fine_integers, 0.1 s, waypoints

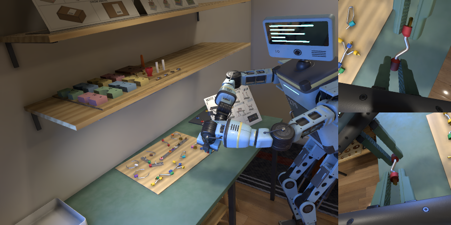R 612 101 186, 45 65 -62, 73 -67 -16, 15. L 650 147 164, -3 -50 -86, -84 48 -25, 15. Base. Camera 828 1302 916, 0 -92 -40, -99 5 -12
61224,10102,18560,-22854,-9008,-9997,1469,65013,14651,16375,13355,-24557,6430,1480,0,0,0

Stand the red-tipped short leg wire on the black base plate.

61236,10096,18562,-22860,-8986,-9997,0,64965,14634,16354,13351,-24639,6329,3255,-16,-17,6
